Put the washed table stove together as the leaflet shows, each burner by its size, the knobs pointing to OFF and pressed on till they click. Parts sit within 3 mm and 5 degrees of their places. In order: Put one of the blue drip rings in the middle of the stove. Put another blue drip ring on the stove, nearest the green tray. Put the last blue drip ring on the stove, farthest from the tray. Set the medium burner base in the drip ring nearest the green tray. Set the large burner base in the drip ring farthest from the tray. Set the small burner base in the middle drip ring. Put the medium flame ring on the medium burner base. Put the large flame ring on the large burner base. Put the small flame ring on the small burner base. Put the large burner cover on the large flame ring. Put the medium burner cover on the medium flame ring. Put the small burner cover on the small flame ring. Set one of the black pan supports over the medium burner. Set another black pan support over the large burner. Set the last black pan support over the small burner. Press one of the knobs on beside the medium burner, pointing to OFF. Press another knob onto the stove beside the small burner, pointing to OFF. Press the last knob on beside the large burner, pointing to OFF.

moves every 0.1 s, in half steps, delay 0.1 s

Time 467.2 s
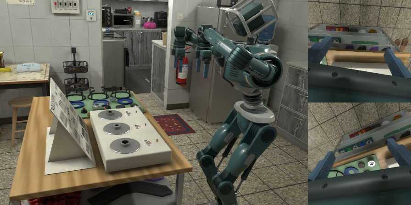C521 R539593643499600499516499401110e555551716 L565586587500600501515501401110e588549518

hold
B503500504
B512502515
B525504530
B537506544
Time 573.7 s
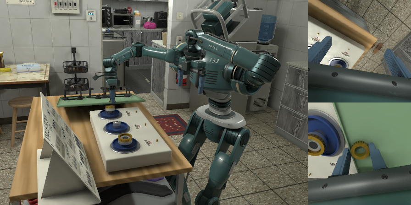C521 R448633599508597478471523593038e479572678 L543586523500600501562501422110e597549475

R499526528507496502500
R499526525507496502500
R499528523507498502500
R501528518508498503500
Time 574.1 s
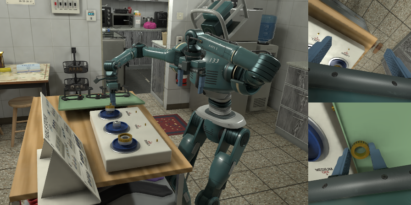C521 R448640605506599484468517593038e480573680 L543586524500600501562501422110e597549475

R498526516508498503500
R497526514507500502500
R497526514507500502500
R500526511507500502500
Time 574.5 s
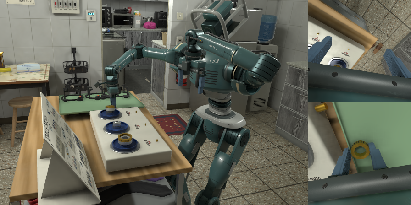C521 R447647609504600491467510594038e479574679 L543586523500600501562501422110e597549475

R500522508507500502500
R501516507506500500500
R500514508506500500500
R500514508504500502500
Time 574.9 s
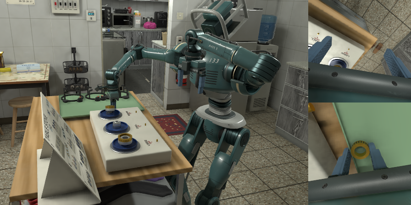C521 R447652611502600496466504594038e478575677 L543586523500600501562501422110e597549475

R500512506504500502500
R500506500
R500504500503502500500
R500508500
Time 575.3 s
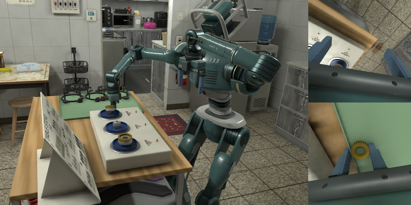C521 R447655612501600499466501594038e478576676 L543586524500600501562501422110e597549475

hold
R500508500503502500511
hold
hold
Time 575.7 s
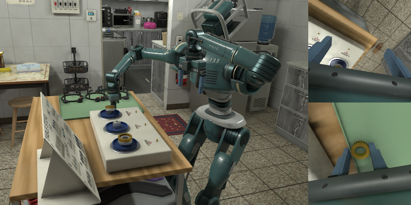C521 R447655611501600499466501594042e477576676 L543586524500600501562501422110e597549475

R500508506500500500500
hold
hold
R500496506501496499500
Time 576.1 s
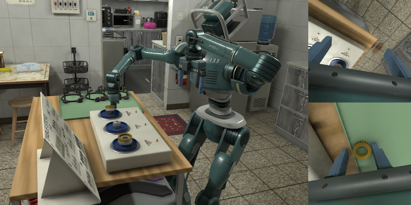C521 R447655611500600500466500594048e477576676 L543586523500600501562501422110e597549475

R500486506501488499500
R501482501499472499500
R500486500499458499500
R500488500500452500500e499492499
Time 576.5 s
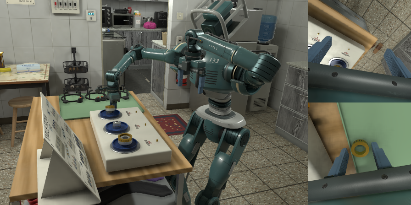C521 R447653612501600500457500590049e478575677 L543586524500600501562501422110e597549475

R499490501500450500500e499492501
R500490500500448500500e500496503
R501490501500448500500e503500503
R500490500499448499500e503498503
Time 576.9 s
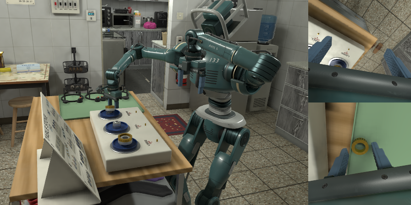C521 R447651612501600501427500568049e478574677 L543586524500600501562501422110e597549475

R499492501499450499500e503498500
R499492501500452500500e503496500
R501492501500456500500
R500490500499460499500
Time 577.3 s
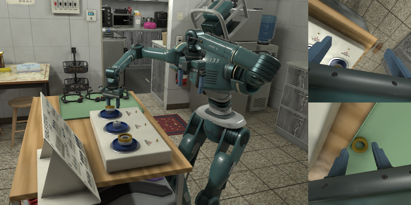C521 R447649612501600500408500540049e478574677 L543586524500600501562501422110e597549475

R500492500499462499500
R499494501500462500500
R499494501500462500500
R500494500500470500500
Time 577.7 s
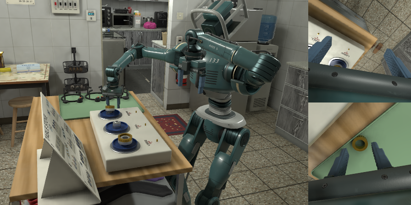C521 R447647612501600501400501507049e479574678 L543586524500600501562501422110e597549475

R501496501500478500500
R500498500500482500500
R500500500500482500500
R500500500499480499500
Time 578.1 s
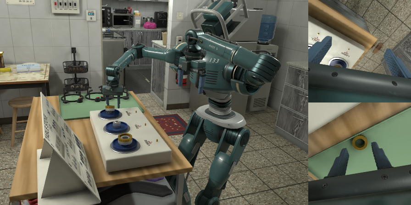C521 R447646612500600501401500487049e479574678 L543586524500600501562501422110e597549475

R500500500499476499500
R500500500500476500500
R500500500500480500500
R500500500500490500500
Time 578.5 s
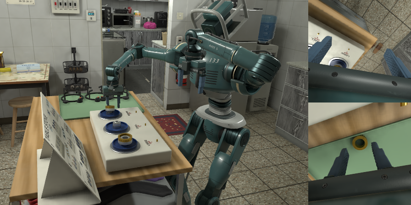C521 R447646612501600500404501471049e479574678 L543586524500600501562501422110e597549475

hold
hold
R500512500
R500526500499498501500
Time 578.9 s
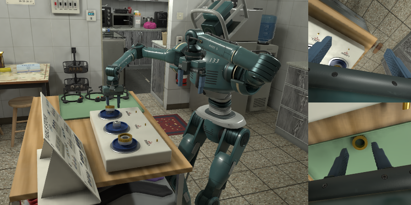C521 R447646612501600500406501466049e479574678 L543586524500600501562501422110e597549475

R500532500
R500532500
R499528499
R500524500e492498491
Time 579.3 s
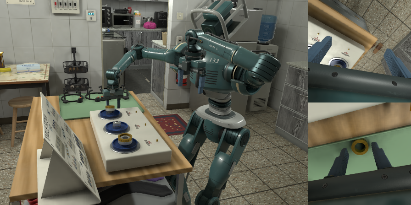C521 R447651612500600500406500465049e478575677 L543586524500600501562501422110e597549475

hold
R500502500
hold
R500500500500500500477
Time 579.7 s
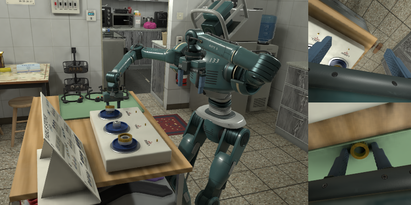C521 R447655612500600500406500466049e478575676 L543586523500600501562501422110e597549475

hold
hold
hold
hold
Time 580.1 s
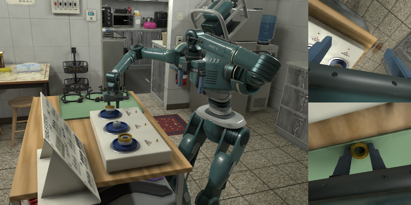C521 R447655612500600500406500466035e478575676 L543586524500600501562501422110e597549475

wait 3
R500482497
R502462496
R502438487
R503420477
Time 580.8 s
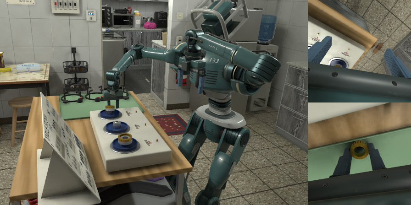C521 R447652612500600500406500466035e478574677 L543586524500600501562501422110e597549475

R508414454
R513416430
R517428410
R520444401e467466418
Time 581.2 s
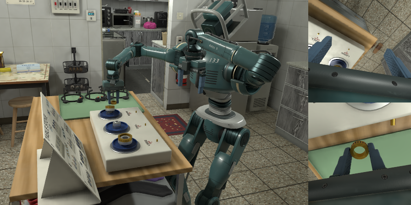C521 R449634602500600500406500466035e476570672 L543586524500600501562501422110e597549475

R521456394
R521464389
R521474386
R521482386
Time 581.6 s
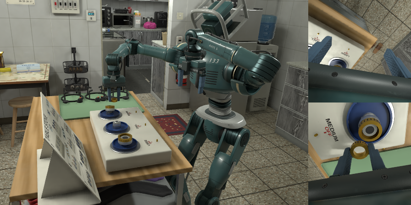C521 R453623580500600500406500466035e469564653 L543586524500600501562501422110e597549475

R523486385
R524490383
R521498386
R520506393
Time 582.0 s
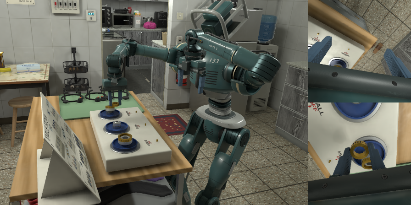C521 R459620554500600500406501466035e467562629 L543586524500600501562501422110e597549475

R518520411
R513532435
R505536462e511514462
R502532484e505508482
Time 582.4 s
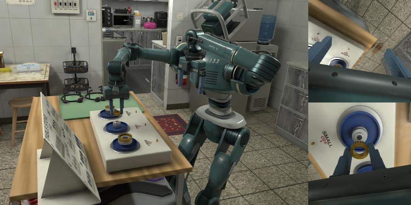C521 R463624535500600500406500466035e471564610 L543586523500600501562501422110e597549475

R500518497
hold
hold
hold
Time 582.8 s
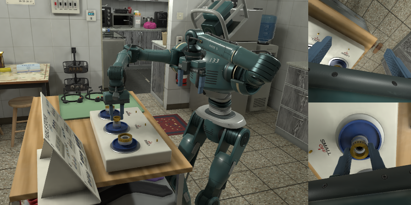C521 R463628533500600500406500466035e472566608 L543586524500600501562501422110e597549475

R499500501
R499504501
R500508503
R500508503
R499508501
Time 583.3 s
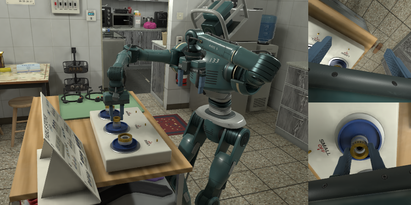C521 R463629533500600500406500466035e472566608 L543586523500600501562501422110e597549475

R500508500
R500508500
R500508500
R500508500
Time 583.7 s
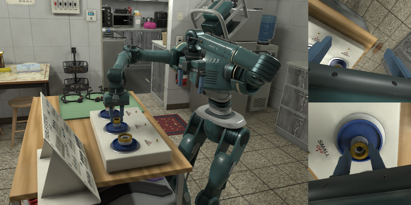C521 R463631533500600500406500466035e472567608 L543586523500600501562501422110e597549475

hold
R500502500
hold
hold
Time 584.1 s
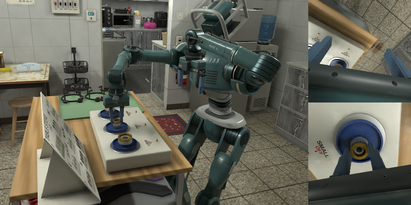C521 R463632533500600500406500466035e472567608 L543586524500600501562501422110e597549475

R500502500501500499513
hold
R500500500
hold
